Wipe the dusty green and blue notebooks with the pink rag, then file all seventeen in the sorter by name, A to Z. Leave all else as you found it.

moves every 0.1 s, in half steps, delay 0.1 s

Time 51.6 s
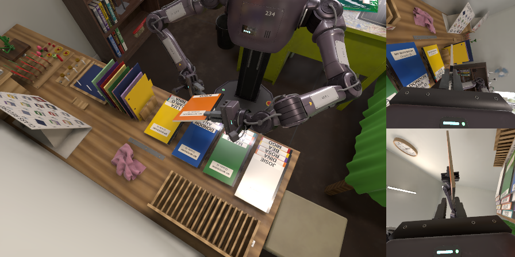C564 R496696386542448426518585450019e443675484 L499668338417545532478420556006e619657355

R472546556517508504500e500480546 L515498474472478497500
R457550547522508506500 L515498474472478497500
R448550542525508507500 L515500474472478497500
R446550542525510507500 L517498473473476498500
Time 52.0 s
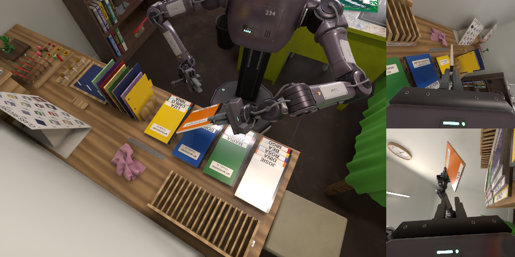C564 R489706398539460417512592462019e443669493 L502667332415552507465434567006e626657356

R448550542524510505500 L518496475473478498500
R448548542524510505500 L518496477472478497500
R446550542527510506500 L518494475472476497500
R447550544527510506500 L518494475472478497500
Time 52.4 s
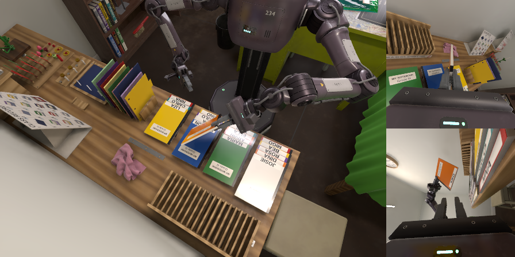C564 R478716406534476409506597477019e442664497 L505667326417553484453448571006e630657357

R447550544525512507500 L519496474471478497500
R454544539522510506500 L519494474471478499500
R466532527515506504500 L520494476473476498500
R481518517510504502500 L520494476472476497500
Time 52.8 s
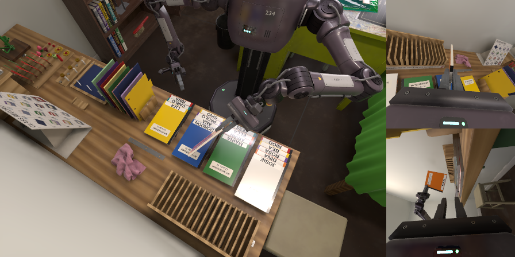C564 R465728416527497404501600497019e442657501 L509666320424548455438467571006e633657358

R492506508 L520494476472478497500
L520492476473478498500
L520492476471478497500
L521492478471478497500
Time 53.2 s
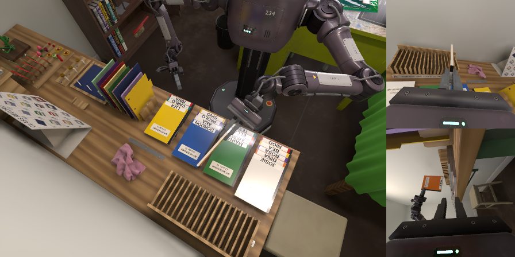C564 R464730418526500403500600500019e442657501 L513665314435537433425484564006e634657358

L521490478471478499500
L518490481475480498500
L516494487481484497500
L512496493489490500500
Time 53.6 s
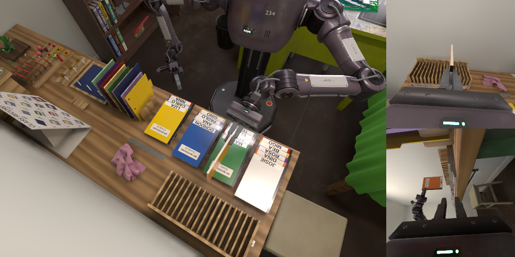C564 R464730418526500403500600500019e442657501 L516664309448524418415498553006e634655358

L507496497
L504498500498500501500
hold
hold
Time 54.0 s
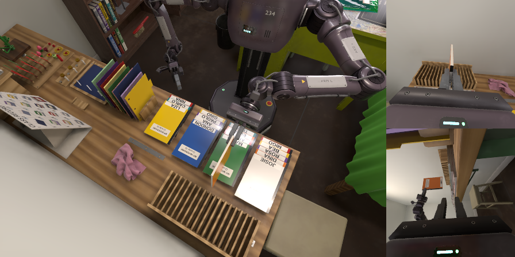C564 R464730418526500403500600500019e442657501 L517664308451521416414499550006e634655358

L488498483498500501500
L475500461
L458502437
L448504420498500501500
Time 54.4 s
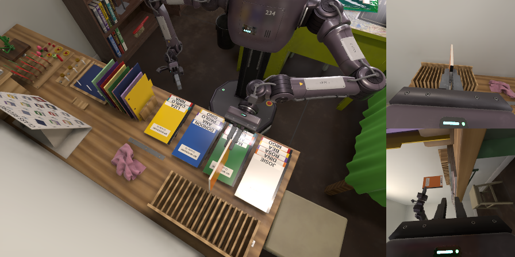C564 R464730418526500403500600500019e442657501 L514664304451521415413500550006e631654357

L446504414
L451508421
L458518433498500501500
L468530444
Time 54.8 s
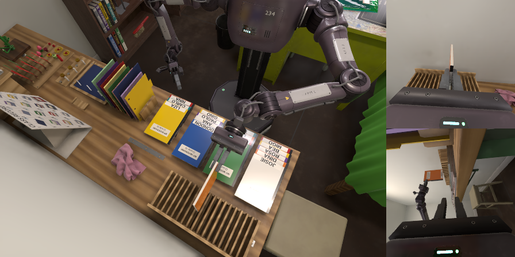C564 R464730418526500403500600500019e442657501 L501667284451520415413500550006e614653354

L475538452498500501500
L482544462
L489552479498500501500
L497558493
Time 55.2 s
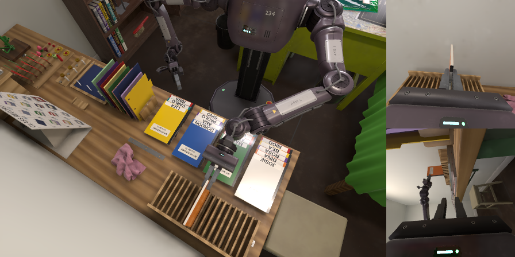C564 R464730418526500403500600500019e442657501 L495676274451519415413500550006e605655355

L502556499
L502550499501500502510
L502536499502500499504
L503520501
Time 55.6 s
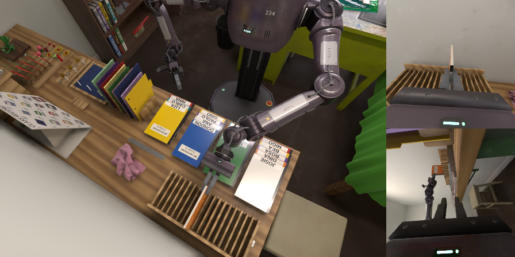C564 R464730418526500403500600500019e442657501 L495688273451520415413500550006e603659356

L501510502
hold
hold
hold
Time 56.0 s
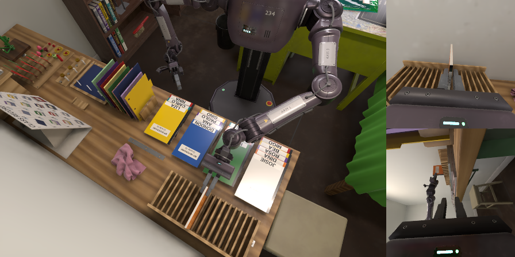C564 R464730418526500403500600500019e442657501 L494690273451520415413500550010e602660357

hold
hold
hold
L513494516
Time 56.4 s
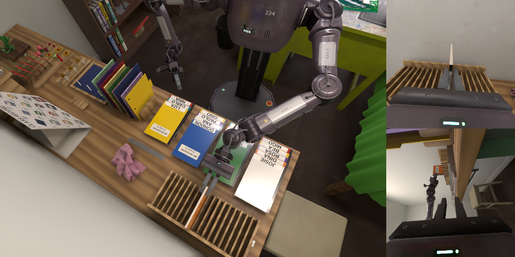C564 R464730418526500403500600500019e442657501 L495690273451520415413500550010e602660357

L519488535500502500514
L518488558504504500500
L507494573508506499500
L481510582513512495500
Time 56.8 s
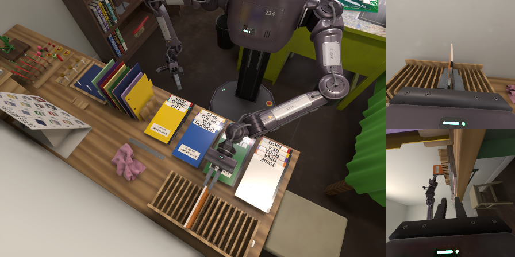C564 R464730418526500403500600500019e442657501 L497689282449522417414499552017e611659356

L456524586517518495500
L444530587519522494500
L442530588521522493500
L443528590521522493500
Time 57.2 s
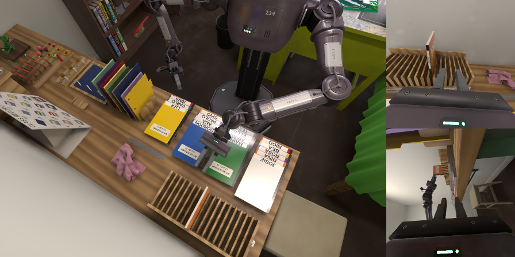C564 R464730418526500403500600500019e442657501 L487694301440535428422496563024e608662357

L444530589521522493500
L446532588521520493500
L446530588521520493500
L445528591521522493500
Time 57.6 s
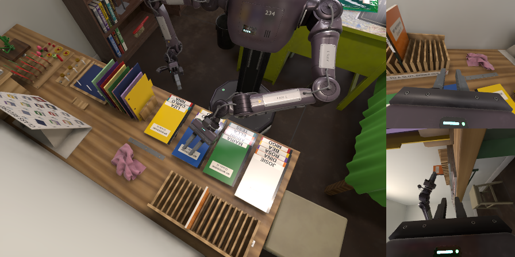C564 R464730418526500403500600500019e442657501 L475701321432549445433489573024e600666359

L445528591521522493500
L447528590521522493500
L447528590521522493500
L447528590521522493500
